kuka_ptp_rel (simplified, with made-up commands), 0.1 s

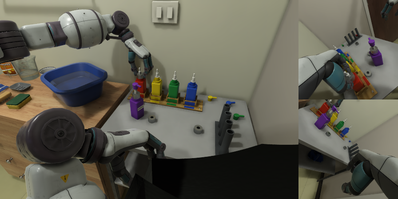R joints 16 -5 -52 138 -67 -115 19, 378 -19 911, 0 -39 -92, 95 -29 12, 50, tips 22 23 154, 30 93 155, 6 93 154. L joints 94 40 -70 65 108 -77 -70, 832 241 939, 0 0 -100, -2 100 0, 25, tips 21 -33 153, 30 -84 155, 6 -74 154. Torso joints 478. Base. Camera 163 -145 1306, 74 37 -57, 44 -90 -2

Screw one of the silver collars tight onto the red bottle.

R: PTP_REL {A1 -0.04, A2 0.02, A3 -0.02, A4 -0.02, A5 0.00, A6 0.01, A7 0.05}
R: GRIP(49.9)
L: PTP_REL {A1 -0.53, A2 2.20, A3 -0.52, A4 4.09, A5 -2.85, A6 5.49, A7 9.76}
L: GRIP(27.7)
L: SET_thumb({thumb_x -0.1, thumb_y 1.4, thumb_z 0.1})
L: SET_index({index_x 0.0, index_y -1.3, index_z 0.1})
L: SET_middle({middle_x 0.0, middle_y -1.9, middle_z 0.1})
